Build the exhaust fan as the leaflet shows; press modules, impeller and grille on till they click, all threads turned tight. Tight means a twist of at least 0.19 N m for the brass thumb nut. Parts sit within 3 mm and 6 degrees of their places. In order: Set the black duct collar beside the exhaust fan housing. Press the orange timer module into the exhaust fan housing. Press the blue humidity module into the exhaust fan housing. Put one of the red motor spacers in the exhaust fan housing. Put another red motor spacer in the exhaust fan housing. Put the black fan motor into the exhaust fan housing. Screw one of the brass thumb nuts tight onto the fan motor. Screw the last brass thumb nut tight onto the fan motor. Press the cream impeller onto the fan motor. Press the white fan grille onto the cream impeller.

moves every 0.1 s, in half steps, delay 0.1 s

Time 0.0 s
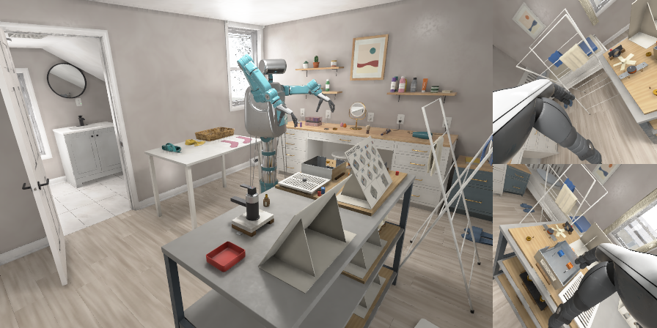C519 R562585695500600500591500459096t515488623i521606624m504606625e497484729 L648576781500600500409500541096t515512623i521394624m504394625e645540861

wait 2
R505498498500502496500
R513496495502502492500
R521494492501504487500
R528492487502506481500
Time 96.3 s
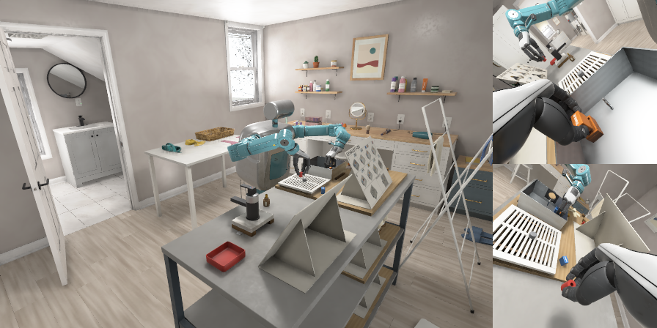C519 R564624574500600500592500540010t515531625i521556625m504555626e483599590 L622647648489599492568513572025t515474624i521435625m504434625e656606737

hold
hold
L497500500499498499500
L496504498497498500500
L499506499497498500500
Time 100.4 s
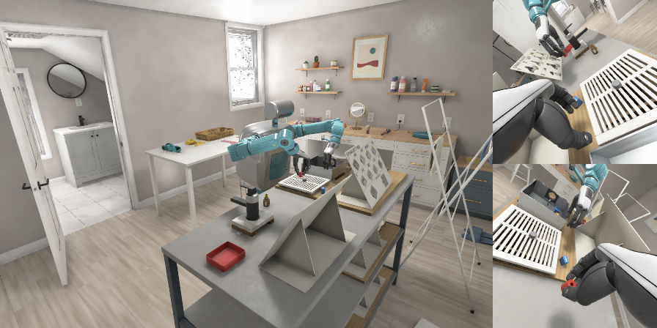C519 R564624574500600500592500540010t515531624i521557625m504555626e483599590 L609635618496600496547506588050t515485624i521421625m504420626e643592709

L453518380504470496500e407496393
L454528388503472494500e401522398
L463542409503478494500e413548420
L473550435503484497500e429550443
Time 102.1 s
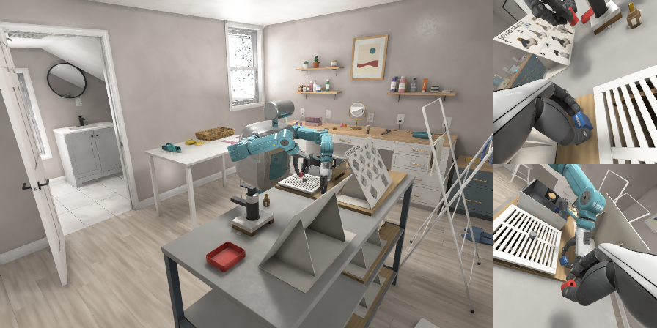C519 R564624574500600500592500540010t515531624i521557625m504555626e483599590 L598655590500600500522500597033t515477624i521429625m504429626e618606685

Lt500496500i500505500m500506500
Lt500496500i500505500m500506500
Lt500501500i500503500m500500499
Lt500491498i500505499m500503499
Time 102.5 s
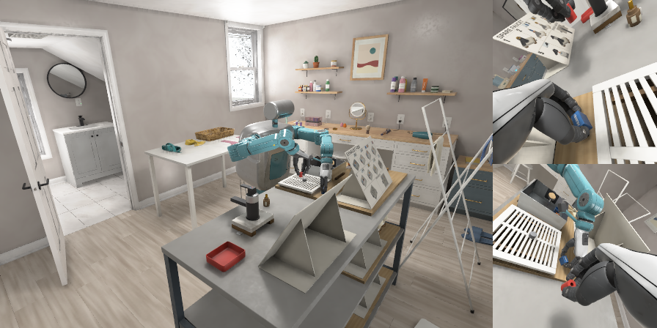C519 R564624574500600500592500540010t515531624i521557625m504555626e483599590 L598656590500600500522500597027t515476625i521433626m504434626e618606684

Lt501482495i500510497m500506497
Lt502474492i500514495m500509497
Lt502476492
L500494500t502476492i499515495m501510497
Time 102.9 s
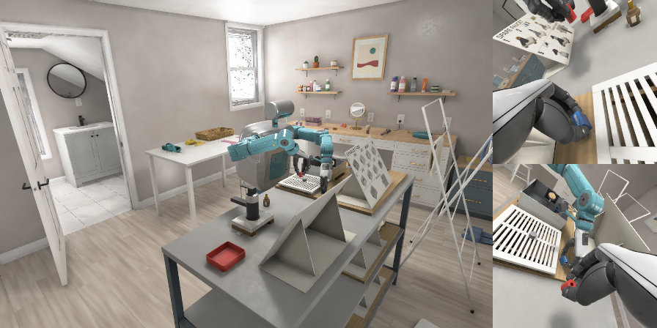C519 R564624574500600500592500540010t515531624i521557625m504555626e483599590 L598656591500600500522500597025t515474624i521435625m504434625e618606684

L500484500
L500470500
L500460500
L499458499
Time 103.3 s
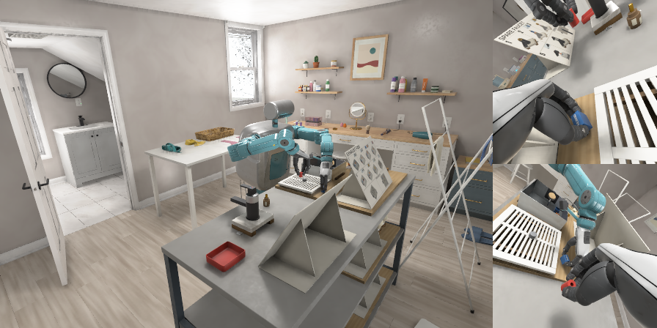C519 R564624574500600500592500540010t515531624i521557625m504555626e483599590 L598651591500600500522500597024t515473624i520434625m504434626e618604685

L500464500
L500478500
hold
hold
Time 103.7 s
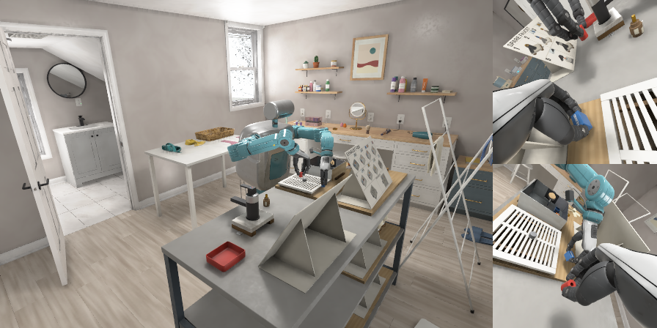C519 R564624574500600500592500540010t515531624i521557625m504555626e483599590 L598645591500600500522500597024t515473624i520434625m504434626e617601684

hold
L501482504
L508462514500502500500
L522448542500508500500
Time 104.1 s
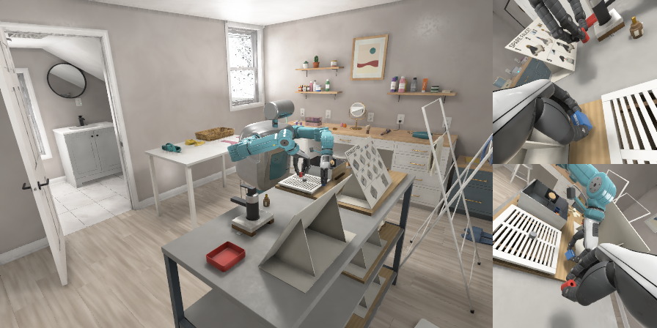C519 R564624574500600500592500540010t515531624i521557625m504555626e483599590 L599642592500600500523500597024t515473624i520434625m504434626e619599685

L537444570500514500500e574466557
L548454591500518500500e589472576
L555468604501520499500e590488589
L558482610503520500500e584502594
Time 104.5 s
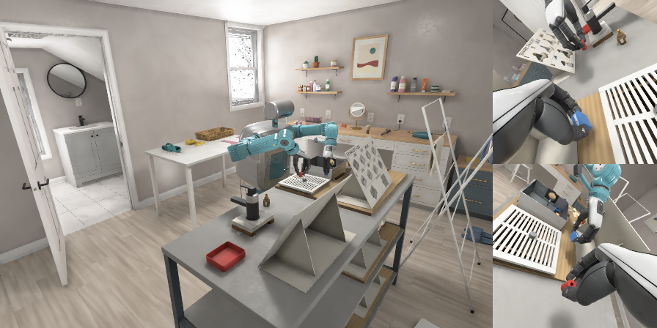C519 R564624574500600500592500540010t515531624i521557625m504555626e483599590 L608632609501600499534501594024t515473624i520434625m504434626e636594700

L559490612503520500500e572506594
L557496613503522500500e564512599
L557500613503522500500e554518597
L556506611501522501500e545520600
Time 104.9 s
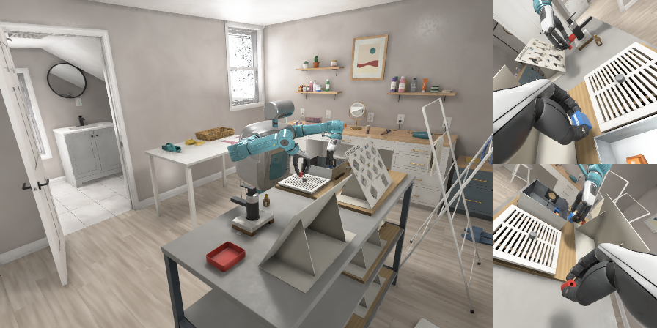C519 R564624574500600500592500540010t515531624i521557625m504555626e483599590 L620631632501600499548500588024t515473624i520434625m504434626e650596721

L558512610503522500500
L556518609503520500500
L554526603503520500500
L547536590503518500500
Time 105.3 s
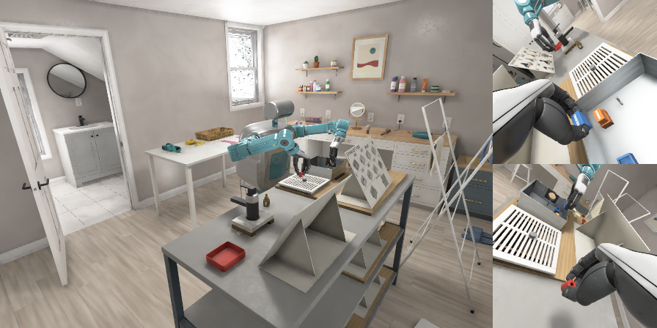C519 R564624574500600500592500540010t515531624i521557625m504555626e483599590 L632634654502600499560500580024t515473624i520434625m504434626e657602741

L538544574503514500500
L526548549501510501500
L516546529e501518531
L507538513
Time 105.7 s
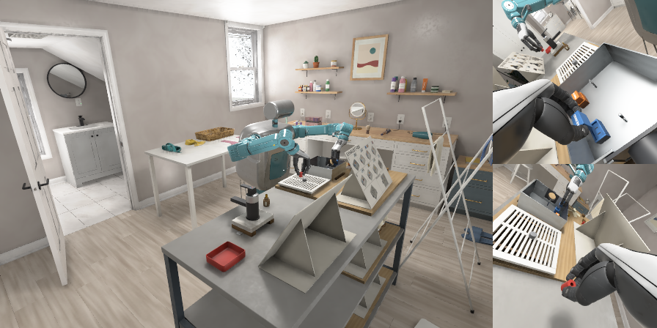C519 R564624574500600500592500540010t515531624i521557625m504555626e483599590 L638643666501600499566500575024t515473624i520434625m504434626e658608752

L503526506501502499500
L501514501
hold
hold
